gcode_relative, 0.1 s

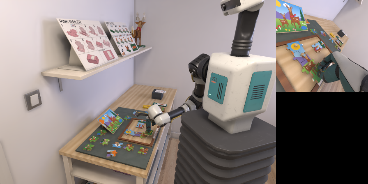R 168 -432 76, 1 0 -100, -28 -96 0, 4, tips 15 36 124, 23 54 126, 6 56 125, -10 41 60, -22 40 54. Base. Camera 573 502 742, -30 -88 -36, -95 32 1

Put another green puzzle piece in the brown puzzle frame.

G91 G1 X-0.8 Y0.5 Z-4.7 A0.0 B0.0 C0.0 S0.0
